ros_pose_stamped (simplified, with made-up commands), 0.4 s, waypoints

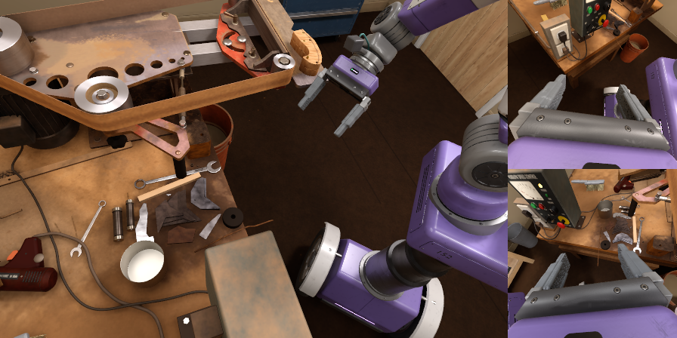R 63 -496 1096, 73 -24 -64, -34 -94 -4, 90. L 428 24 1112, -3 -75 -67, -100 4 0, 94. Camera 542 -491 1567, -51 -13 -85, -44 89 13
right_pose: {position: {x: 0.0634, y: -0.4962, z: 1.0955}, orientation: {x: 0.890, y: -0.166, z: 0.420, w: 0.056}}
right_gripper: {position: 0.0900}
left_pose: {position: {x: 0.4276, y: 0.0244, z: 1.1119}, orientation: {x: 0.634, y: -0.657, z: 0.283, w: 0.295}}
left_gripper: {position: 0.0940}

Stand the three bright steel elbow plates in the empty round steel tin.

right_pose: {position: {x: 0.1212, y: -0.5158, z: 1.0417}, orientation: {x: 0.909, y: -0.271, z: 0.316, w: 0.001}}
right_gripper: {position: 0.0830}
left_pose: {position: {x: 0.4278, y: 0.0242, z: 1.1118}, orientation: {x: 0.634, y: -0.657, z: 0.283, w: 0.295}}
